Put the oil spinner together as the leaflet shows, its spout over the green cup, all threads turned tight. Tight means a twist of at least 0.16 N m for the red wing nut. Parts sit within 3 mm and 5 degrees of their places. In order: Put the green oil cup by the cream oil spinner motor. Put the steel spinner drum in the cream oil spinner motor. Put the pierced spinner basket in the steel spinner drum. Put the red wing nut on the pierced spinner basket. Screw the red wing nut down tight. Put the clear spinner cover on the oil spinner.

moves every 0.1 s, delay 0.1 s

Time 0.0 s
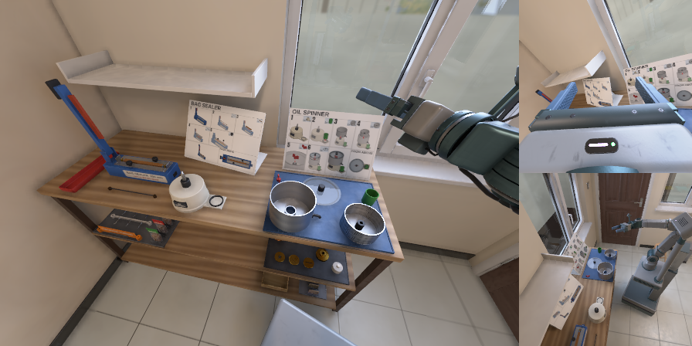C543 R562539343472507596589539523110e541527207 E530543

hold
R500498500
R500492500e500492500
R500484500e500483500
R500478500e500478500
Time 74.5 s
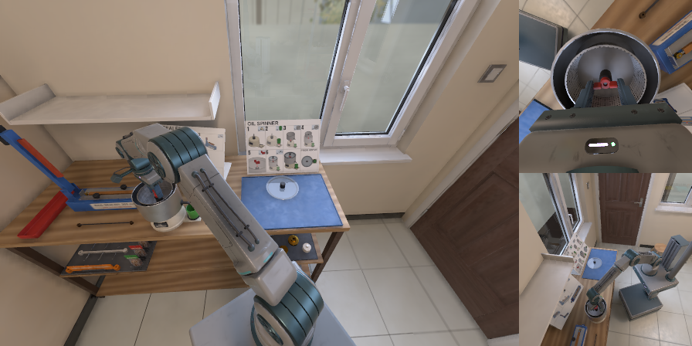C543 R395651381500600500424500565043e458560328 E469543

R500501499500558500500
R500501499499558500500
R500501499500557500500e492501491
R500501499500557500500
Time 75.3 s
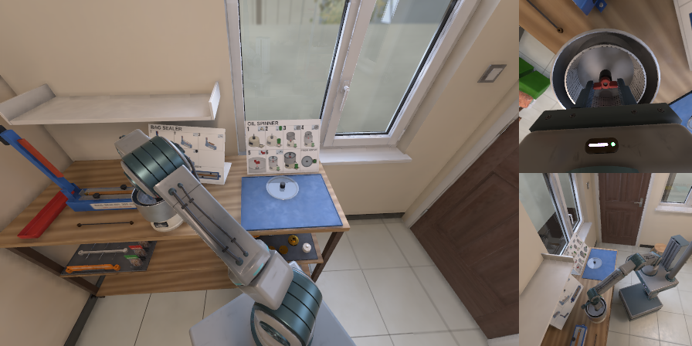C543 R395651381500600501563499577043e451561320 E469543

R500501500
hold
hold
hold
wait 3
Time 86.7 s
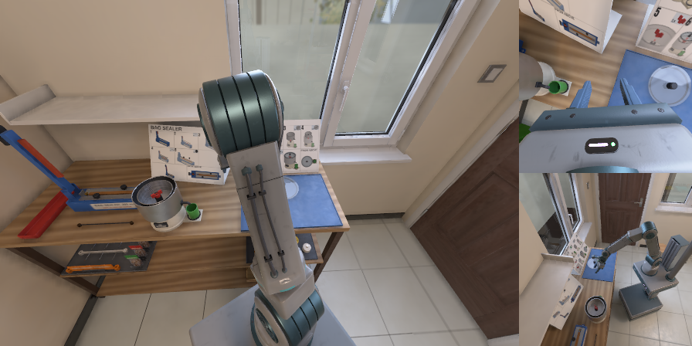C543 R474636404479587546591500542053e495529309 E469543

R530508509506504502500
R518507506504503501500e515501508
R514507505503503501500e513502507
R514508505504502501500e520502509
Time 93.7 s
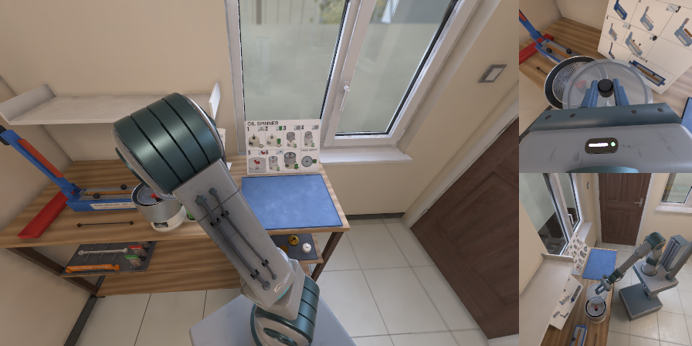C543 R415633384444555562575500567027e475533297 E469543

R472502489
hold
R500499500
hold
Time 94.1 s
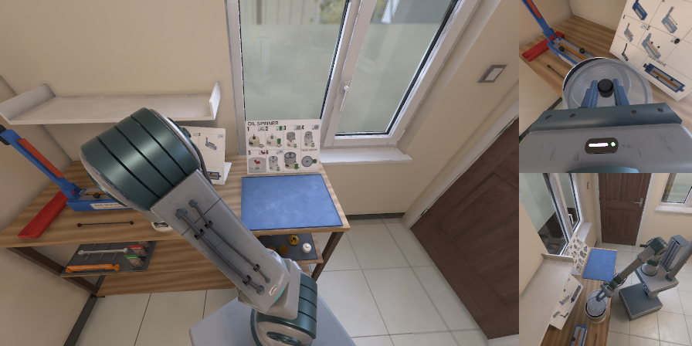C543 R406634380441555560571500570027e468536294 E469543

R498500500
R488501503e488507497
R478503505e477513494
R472505505e474516493
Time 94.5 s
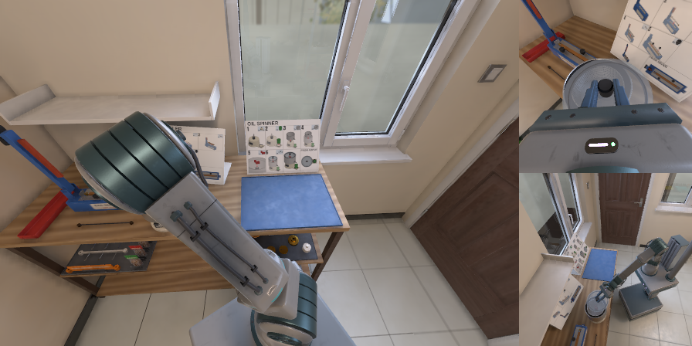C543 R402634381441555559571500570027e466537293 E469543

R475506505e477516494
R486507503e482514496
R496509501e486510496
R501509500e488509496
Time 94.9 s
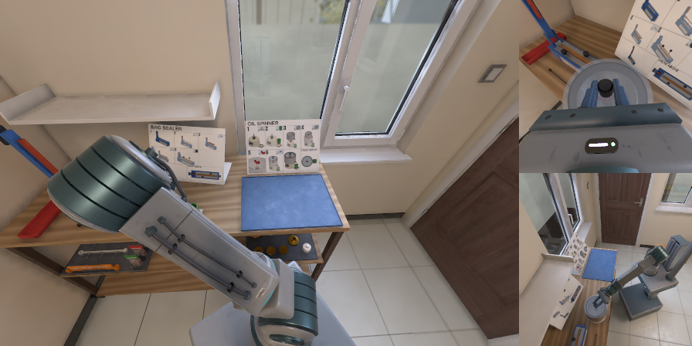C543 R394637383441555559571500570027e457543291 E469543

R501509500
R501507500
hold
hold
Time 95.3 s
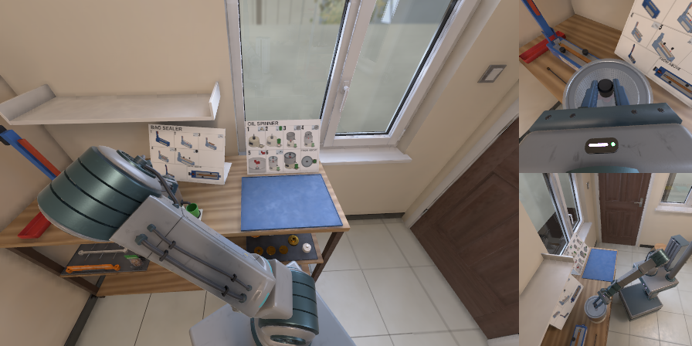C543 R394640383441554560571500570027e453546290 E469543

R500502500500500500523
hold
hold
hold
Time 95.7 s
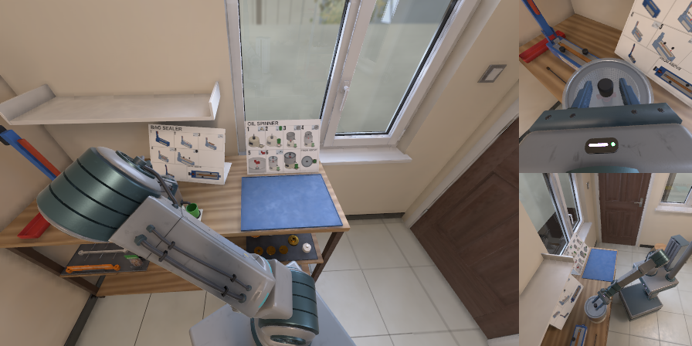C543 R394641383441555560571500570050e453546290 E469543

R502498498
R511488490e507492484
R520476480e514484470
R526469473e522479464
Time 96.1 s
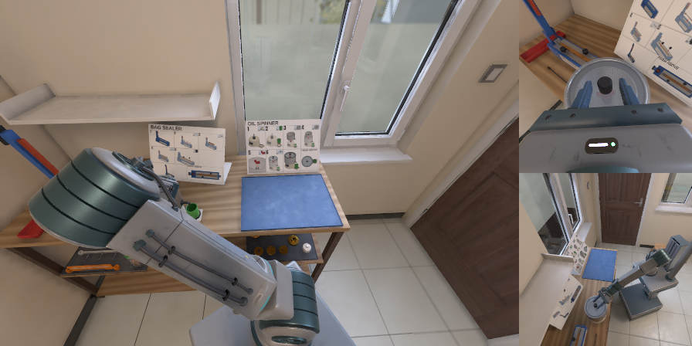C543 R397637380441555560571500570050e454545287 E469543

R526469474e530476469
R526470475e535476471
R524471476e536479474
R516482484e524487484
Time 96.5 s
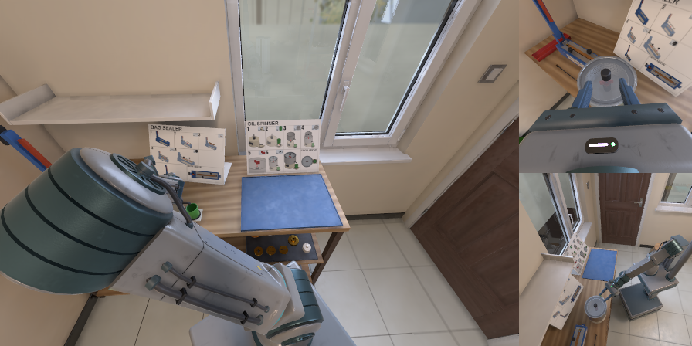C543 R408624369441554560571500570050e465536274 E469543

Re509496494
hold
hold
hold
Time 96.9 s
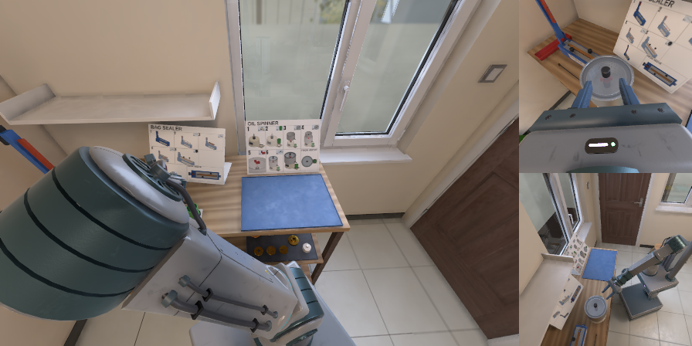C543 R410621366441554560571500570050e472532269 E469543

hold
hold
hold
hold
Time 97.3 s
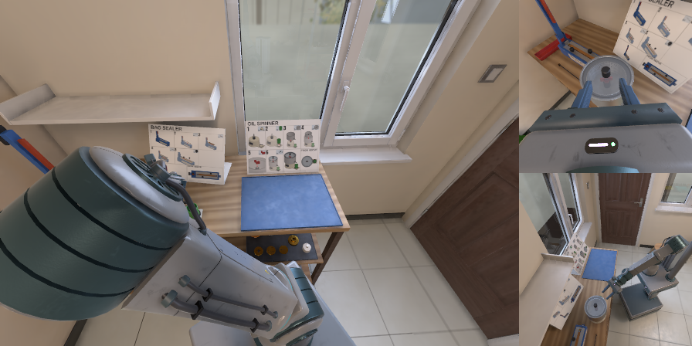C543 R410621366441554560571500570050e471532270 E469543

hold
hold
hold
hold
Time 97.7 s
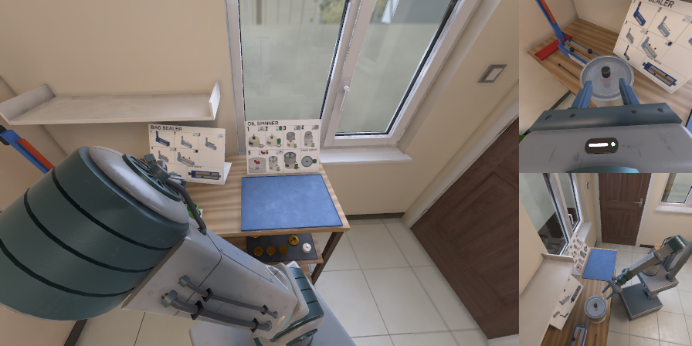C543 R410621366441554560571500570050e471532270 E469543

done
